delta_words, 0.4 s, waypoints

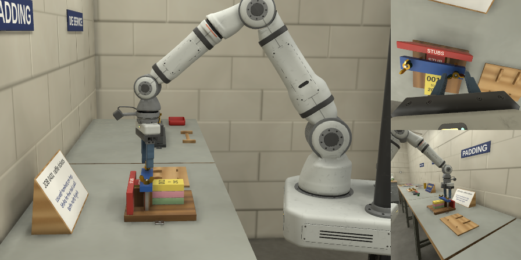R -137 378 1345, -1 100 0, -35 0 94, 43. Base. Camera 502, 0 20 98, 100 -1 0

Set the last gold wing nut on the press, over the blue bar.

R down 1 tipnear 1 cw 28 open 11 B500500500
